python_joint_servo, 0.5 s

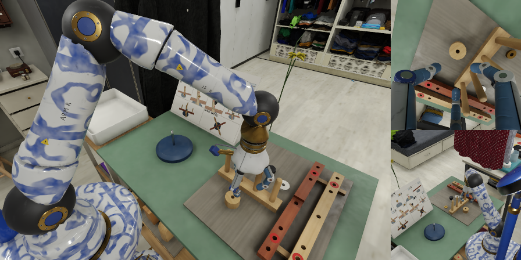R joints -6 33 -46 103 28 57 -53, 456 -224 944, 0 0 -100, 100 2 0, 62, tips 0 -39 147, 34 19 147, -34 19 147. Torso joints 517. Base. Camera 127 -372 1419, 54 56 -63, 70 -72 -4
arm.servo_j([-0.099, 0.576, -0.811, 1.791, 0.490, 0.987, -0.926])
arm.gripper.move(0.062)
arm.move_thumb(0.000, -0.039, 0.147)
arm.move_index(0.034, 0.019, 0.147)
arm.move_middle(-0.034, 0.019, 0.147)
torso.move(0.517)
base.move(0.000, 0.000, 0.000)

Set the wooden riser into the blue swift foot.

arm.servo_j([-0.127, 0.594, -0.761, 1.909, 0.532, 0.854, -0.924])
arm.move_index(0.034, 0.020, 0.147)
arm.move_middle(-0.034, 0.020, 0.147)
